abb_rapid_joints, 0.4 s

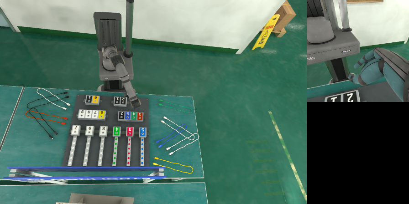R joints -11 51 12 78 6 106 -102, 343 115 141, -45 -57 -68, -78 62 0, 11, tips 13 23 104, 13 56 105, 5 37 63. Torso joints 582. Base. Camera 1069 42 1366, -44 20 -88, 14 98 15
MoveAbsJ [-11.3,51.5,12.3,78.4,5.8,105.6,-102.2], vmax, fine, tool0;
g_MoveTo 11.0;
Set_thumb [12.6,22.7,104.4];
Set_index [13.1,55.9,105.3];
Set_middle [5.2,36.7,62.6];
Set_torso [582.4];
Set_base [0.0,0.0,0.0];

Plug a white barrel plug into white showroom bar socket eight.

g_MoveTo 11.1;
Set_thumb [13.0,22.4,104.6];
Set_index [13.0,56.2,105.4];
Set_middle [5.2,36.4,63.0];
Set_base [55.3,77.3,0.1];
